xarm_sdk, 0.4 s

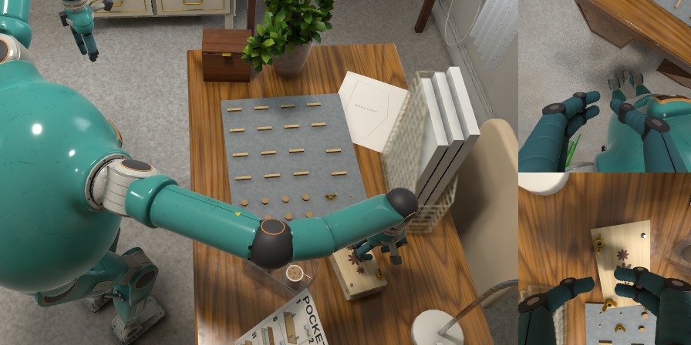R 447 -658 102, 0 -1 -100, -84 55 -1, 24, tips 0 -22 129, 12 20 130, -12 20 131. L 253 149 321, 0 1 -100, -26 -97 0, 14, tips 0 16 146, 12 -14 147, -12 -14 147. Base. Camera -173 -789 1271, 42 35 -84, 70 -71 5
right.set_servo_cartesian([446.9, -658.1, 101.8, -179.5, -0.5, -123.3])
right.set_gripper_position(165)
right.move_thumb(0.0, -21.6, 129.2)
right.move_index(11.5, 19.7, 130.5)
right.move_middle(-11.5, 20.2, 130.8)
left.set_servo_cartesian([252.6, 148.7, 320.8, -179.8, 0.3, -14.9])
left.set_gripper_position(91)
left.move_thumb(0.0, 16.2, 145.6)
left.move_index(11.5, -14.4, 146.6)
left.move_middle(-11.5, -14.4, 146.6)
base.move(0.0, 0.0, 0.0)

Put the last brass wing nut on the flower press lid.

right.set_servo_cartesian([486.2, -570.9, 102.0, -180.1, -0.3, -88.3])
right.move_thumb(0.0, -21.5, 129.2)
right.move_index(11.5, 19.5, 130.4)
right.move_middle(-11.5, 20.3, 130.8)
left.set_servo_cartesian([253.1, 148.4, 320.8, -179.8, 0.3, -14.9])
left.set_gripper_position(96)
left.move_thumb(0.0, 17.1, 145.8)
left.move_index(11.5, -15.5, 146.5)
left.move_middle(-11.5, -15.5, 146.5)
base.move(0.0, -0.1, 0.0)
